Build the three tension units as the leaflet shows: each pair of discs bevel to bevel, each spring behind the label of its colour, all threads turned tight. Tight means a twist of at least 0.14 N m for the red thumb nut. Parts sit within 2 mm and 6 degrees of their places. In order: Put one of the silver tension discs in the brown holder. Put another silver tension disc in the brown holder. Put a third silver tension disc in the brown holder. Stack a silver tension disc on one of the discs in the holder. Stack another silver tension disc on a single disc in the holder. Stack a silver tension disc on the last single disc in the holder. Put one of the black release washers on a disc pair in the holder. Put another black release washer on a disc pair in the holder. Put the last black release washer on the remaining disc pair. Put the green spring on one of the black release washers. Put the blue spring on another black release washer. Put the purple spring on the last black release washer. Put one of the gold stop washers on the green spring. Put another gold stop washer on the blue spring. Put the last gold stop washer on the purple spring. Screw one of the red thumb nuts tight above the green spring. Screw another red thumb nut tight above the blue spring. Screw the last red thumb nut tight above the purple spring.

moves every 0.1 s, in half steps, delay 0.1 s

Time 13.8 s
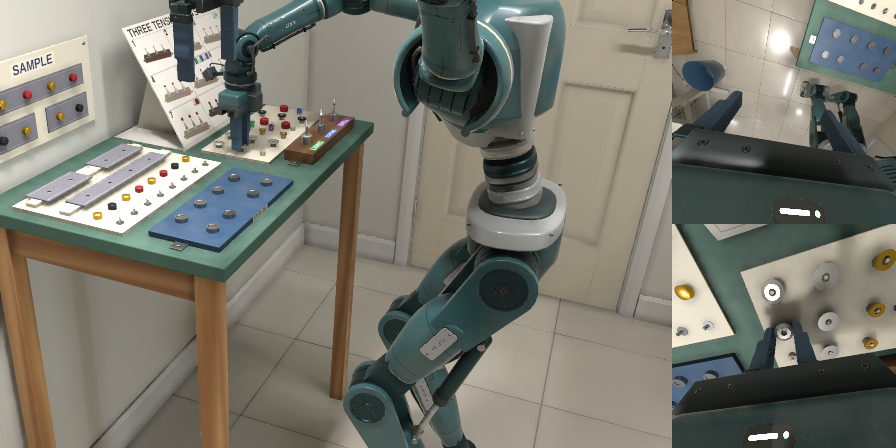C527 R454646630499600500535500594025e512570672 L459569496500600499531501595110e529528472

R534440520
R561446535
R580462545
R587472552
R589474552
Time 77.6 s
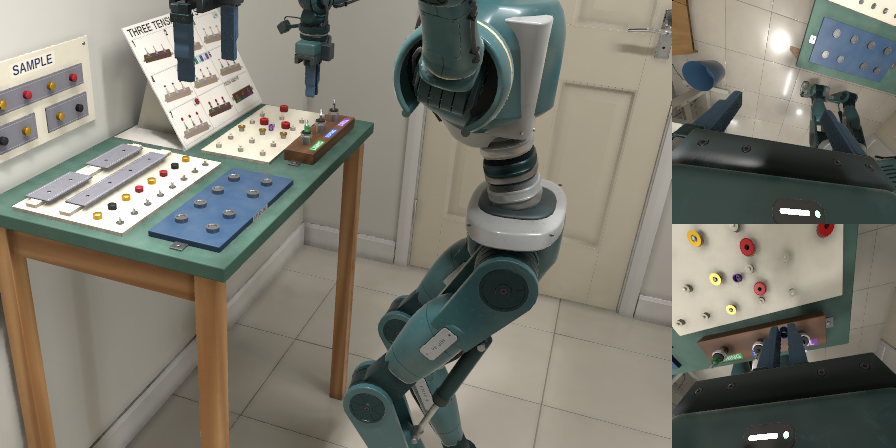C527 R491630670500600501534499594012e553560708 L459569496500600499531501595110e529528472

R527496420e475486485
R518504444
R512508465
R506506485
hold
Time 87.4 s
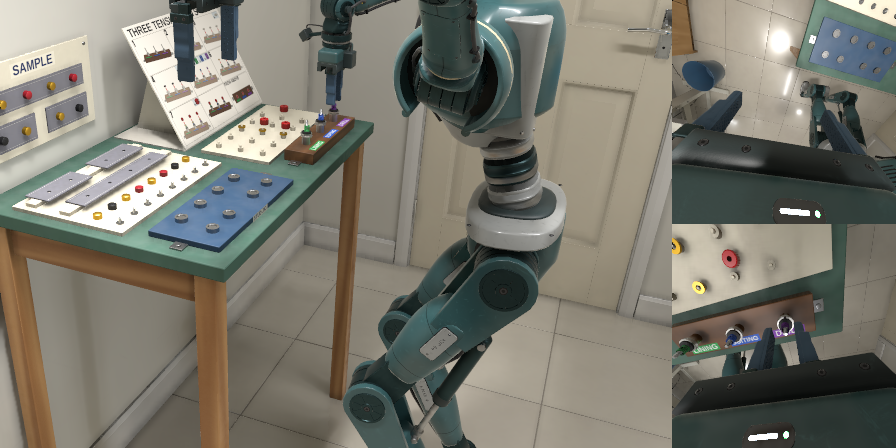C527 R502634673501600501535499594028e563562712 L459569496499600499531501595110e529528472

R425500446498500500500e414480462
R422522441
R424536443
R433544450
R442546458
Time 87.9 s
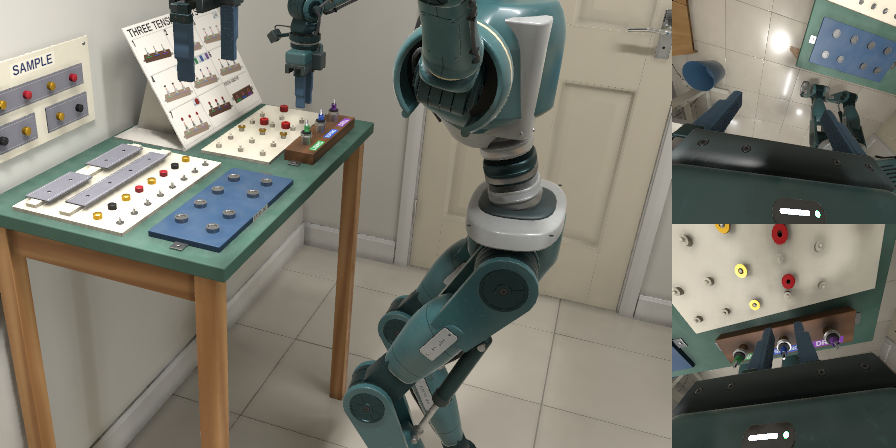C527 R484635660501600500535499594028e541560702 L459569496500600499531501595110e529528472

R463540472
R481530486
R494516497
hold
R500500500500498502500
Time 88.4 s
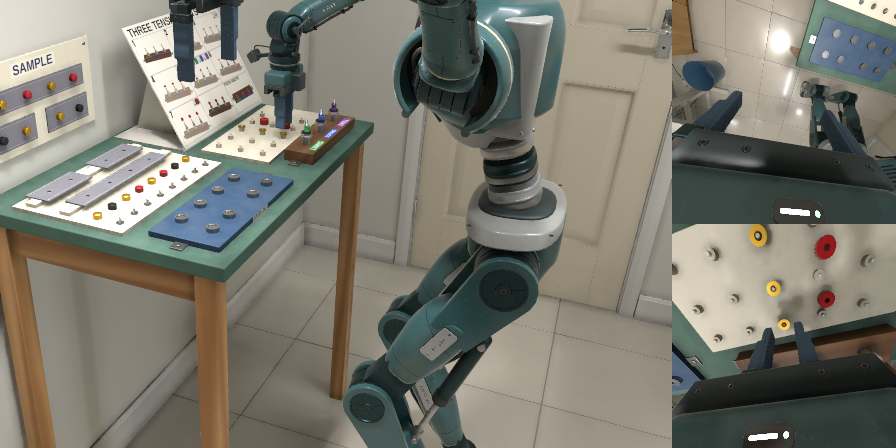C527 R475643653501600500535499594028e531564696 L459569496500600499531501595110e529528472

hold
hold
R500500502
hold
hold
R500512500
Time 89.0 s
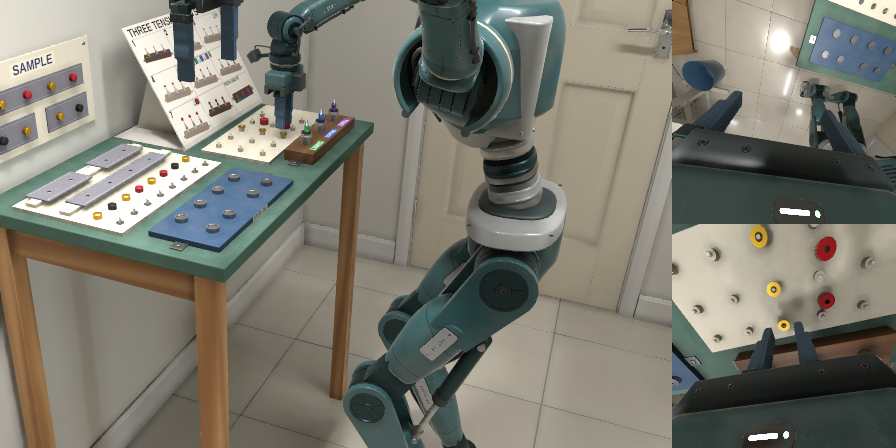C527 R475643653500600500534500594028e531564696 L459569496500600499531501595110e529528472

R500524500
R502526500
R500520500
R500512500
R500506500
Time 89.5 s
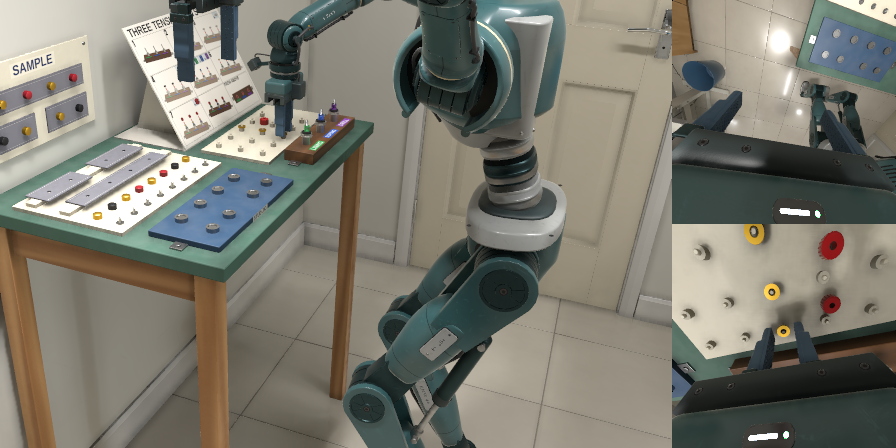C527 R475648653500600500534500594028e531567696 L459569496500600499531501595110e529528472

hold
hold
R500500500500502500485
hold
R500500500500500500500
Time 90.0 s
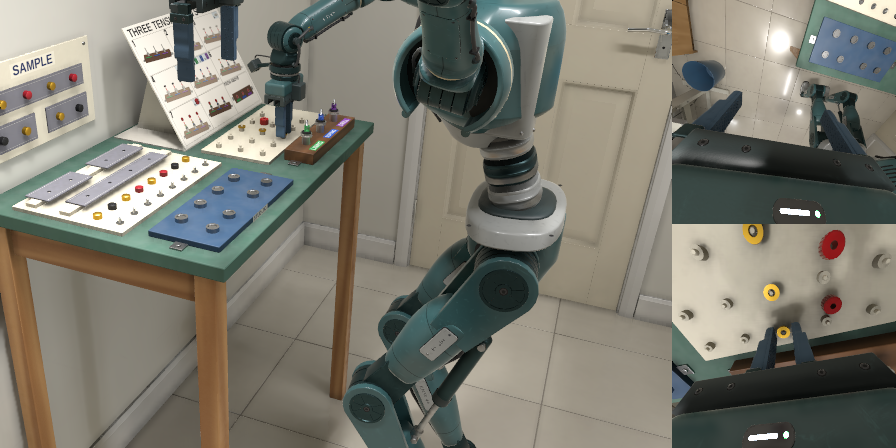C527 R475649653500600500535500594018e530567696 L459569496500600499531501595110e529528472

hold
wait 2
R500488500
R500472498e506478501
R507448491
R517432478
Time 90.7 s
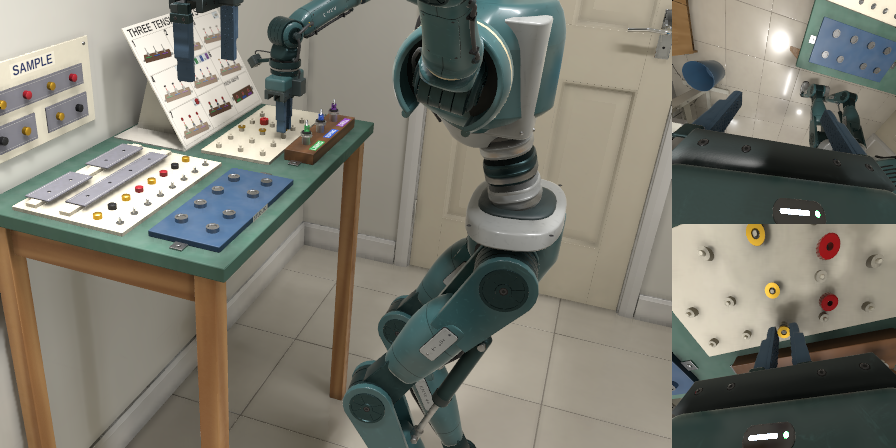C527 R475645653500600500535500594017e531565696 L459569496500600499531501595110e529528472

R531430457
R543440440
R548462431
R547484435
R533504451e488488485
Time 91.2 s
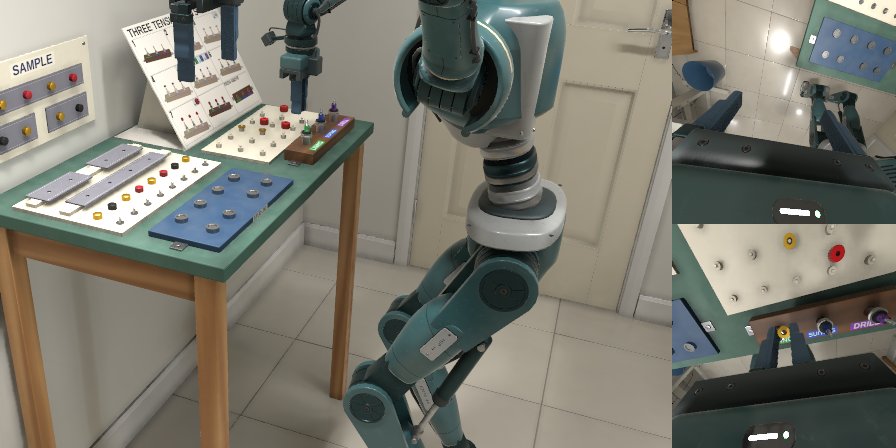C527 R485631640500600501535499594017e532556695 L459569496500600499531501595110e529528472

R519512472
R507510489
hold
hold
hold
hold
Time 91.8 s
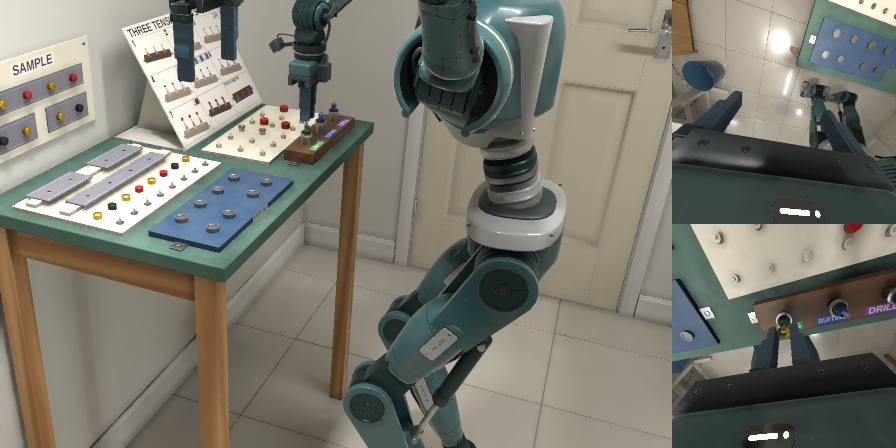C527 R489632634500600500534500594017e530555692 L459569496500600499531501595110e529528472

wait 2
R500502500
R500504500
R500508500
R500510500
R500514500
R500514500
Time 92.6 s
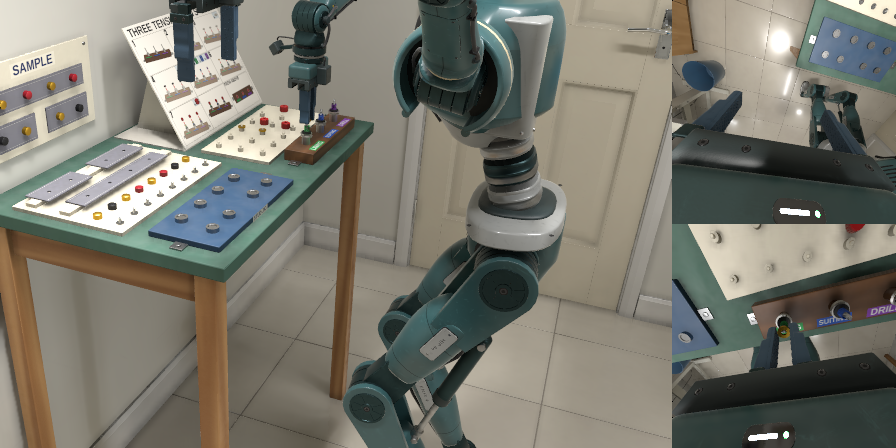C527 R489634634500600500534500594017e530556692 L459569496500600499531501595110e529528472

R500512500
R500506500
hold
R500500500
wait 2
R500500500500500500511
hold
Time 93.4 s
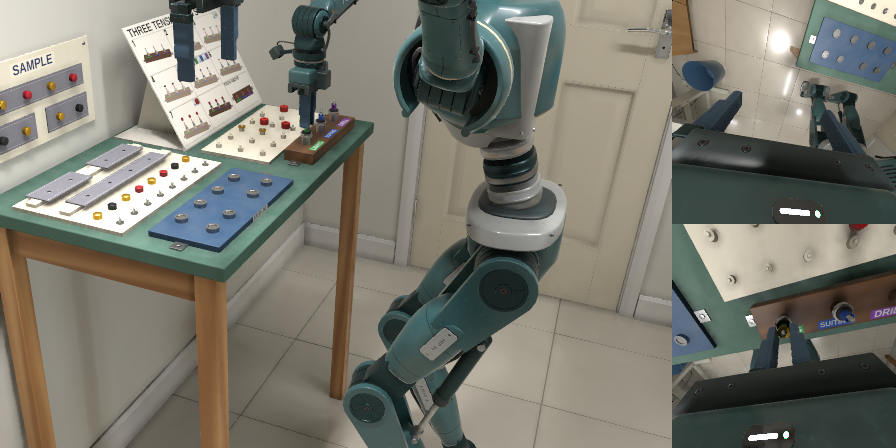C527 R489636634500600500534500594017e529557692 L459569496500600499531501595110e529528472

hold
hold
R500494500
R500484500
R489476509
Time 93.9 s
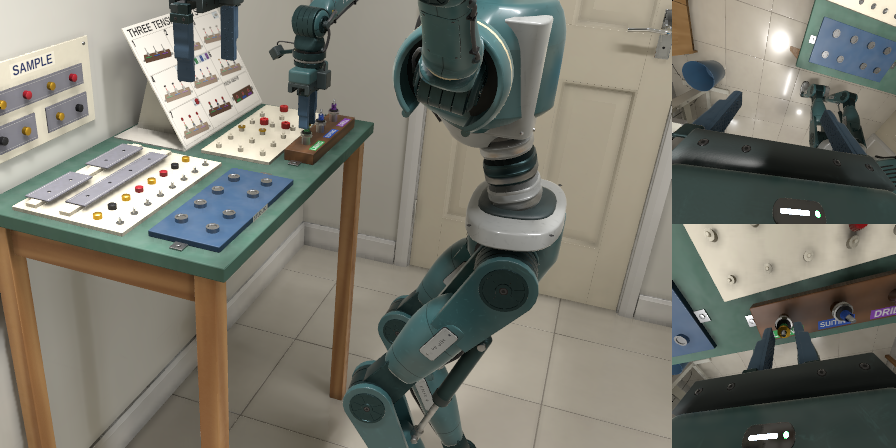C527 R489636634500600500534500594028e530557692 L459569496500600499531501595110e529528472

R471472527
R451484545
R438506556
R433524561e490522499
R431532561e485526494
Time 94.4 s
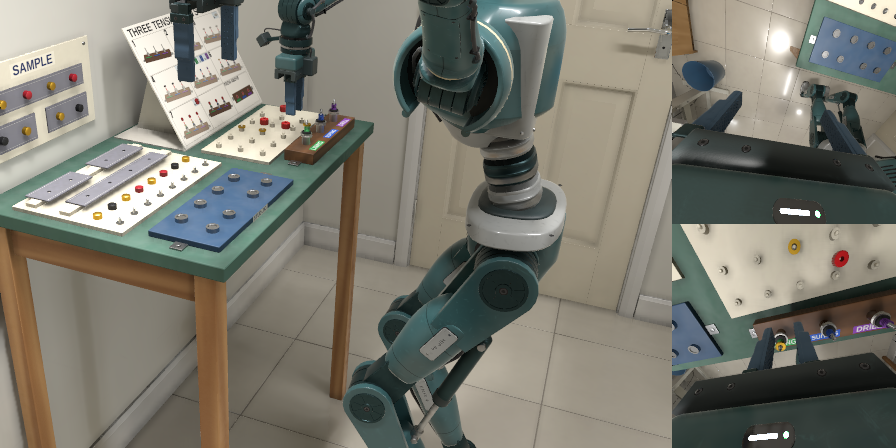C527 R480632643500600500535500594028e531558693 L459569496499600499531501595110e529528472

R435536557e483526492
R444540552
R457536540
R476530521
R489520507
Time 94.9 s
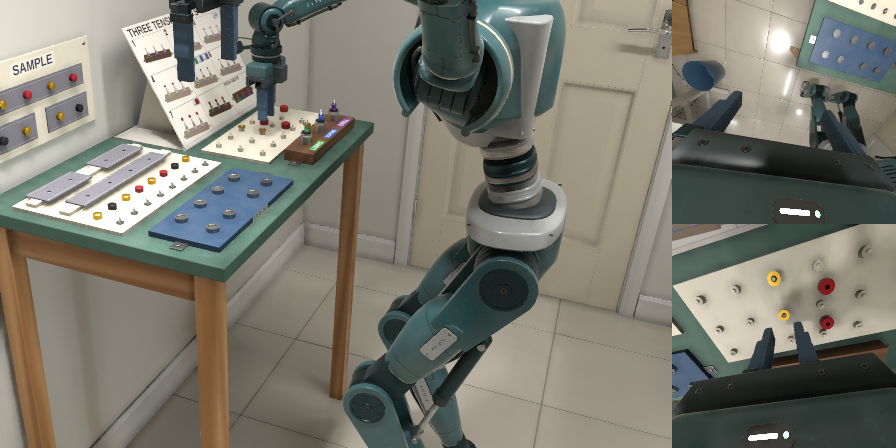C527 R464641657501600500534500594028e526565692 L459569496500600499531501595110e529528472

hold
hold
hold
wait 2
R502512500
R502524498
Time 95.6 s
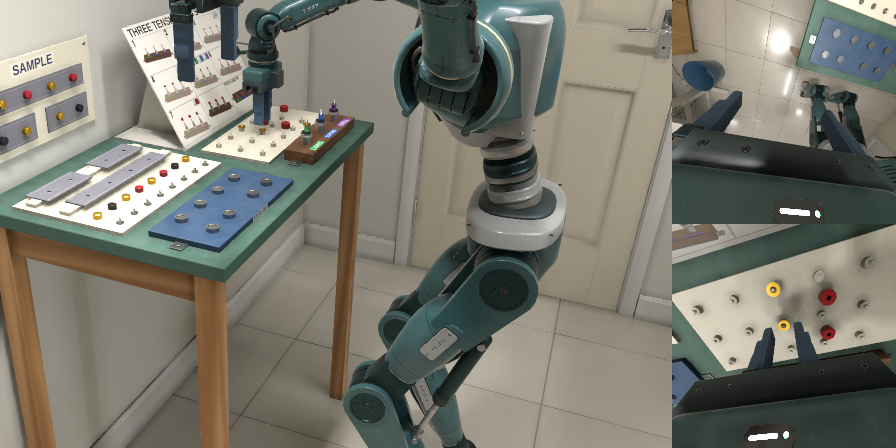C527 R463644658500600500534500594028e526566691 L459569496500600499531501595110e529528472

R502526498
R498520500
R500512500
R500506500
hold
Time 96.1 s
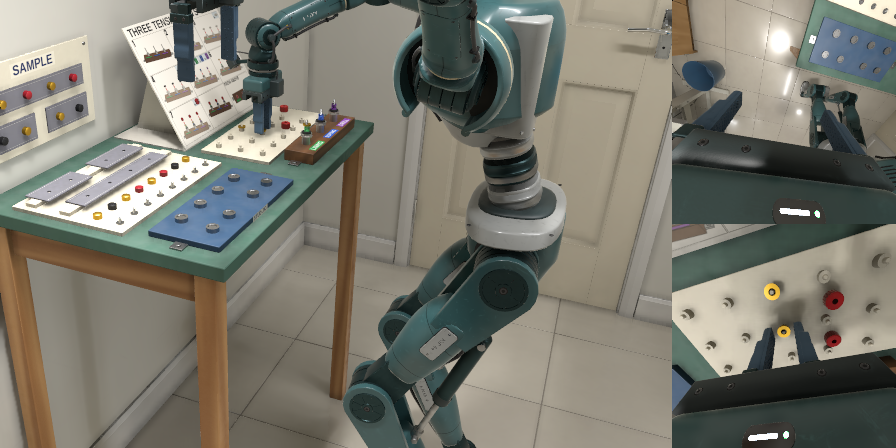C527 R463649657500600500534500594028e525569691 L459569496500600499531501595110e529528472

R500500500500500500486
R500500500
hold
hold
hold
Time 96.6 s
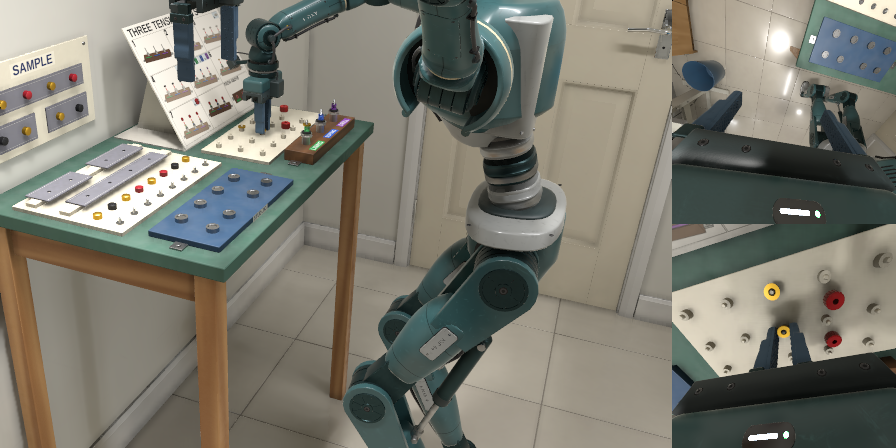C527 R463649657500600500534500594017e525569691 L459569496500600499531501595110e529528472

R500500500500500500496
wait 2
R500488500
R502474500
R512454499
R528442497
R555442494
R579454493e552464536
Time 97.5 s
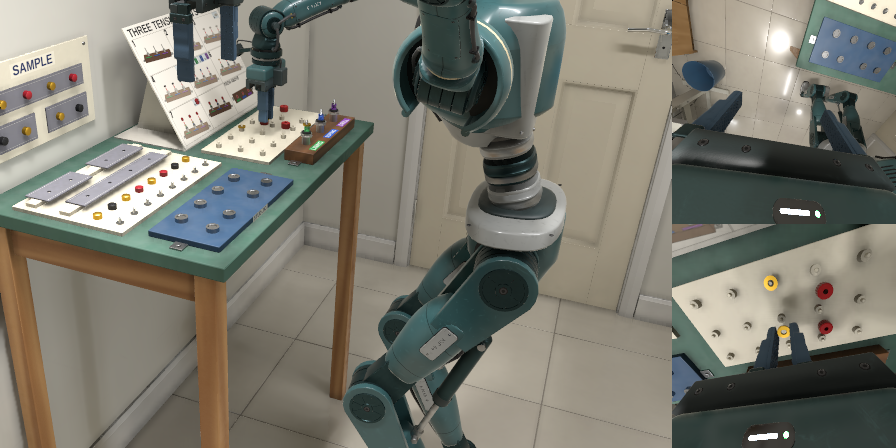C527 R466640657500600500534500594017e528565693 L459569496500600499531501595110e529528472

R591462492e558466537
R591468492e559476535
R589478492e557484532
R579492493e549492527
R555506496e532498518
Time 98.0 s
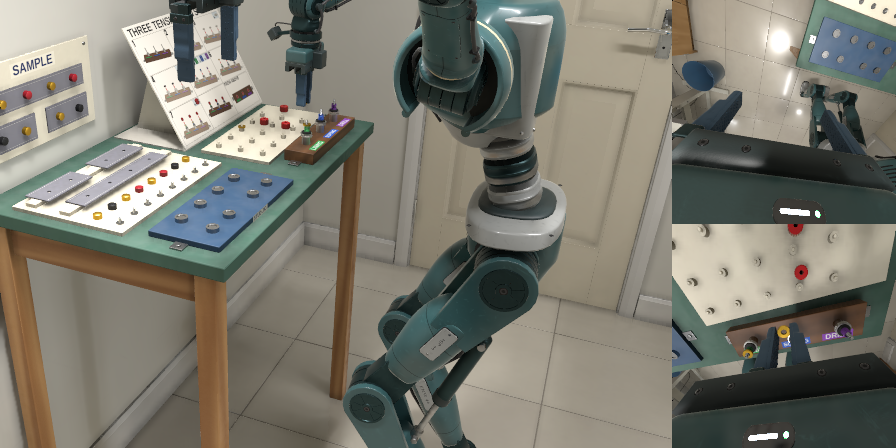C527 R488631655499600500534500594017e543557703 L459569496500600499531501595110e529528472

R530514497
R512510497
hold
hold
hold
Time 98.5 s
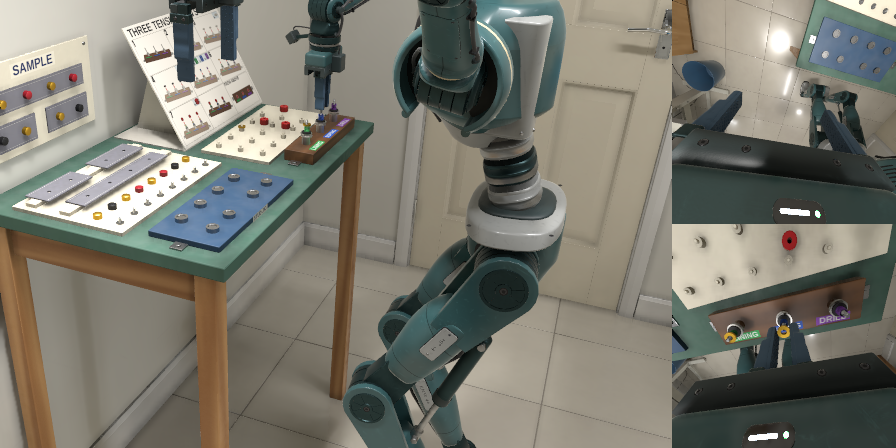C527 R496632654500600500534500594017e547557705 L459569496500600499531501595110e529528472

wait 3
R500504502
R500506502
R500508500
R498510500
R500512500
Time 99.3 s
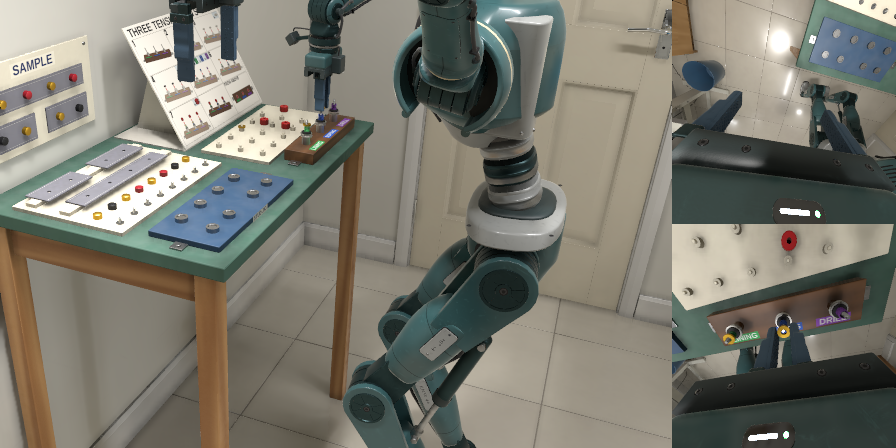C527 R496633654500600500534500594017e547558705 L459569496500600499531501595110e529528472

R500514500
R500512500
R500508500
hold
hold
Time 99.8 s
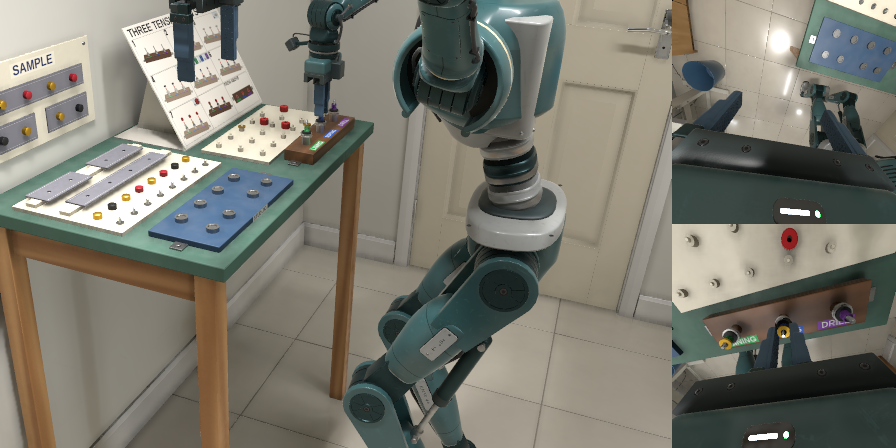C527 R496636654500600500534500594017e546559705 L459569496500600499531501595110e529528472

R500502500500500500511
hold
hold
hold
R500496500
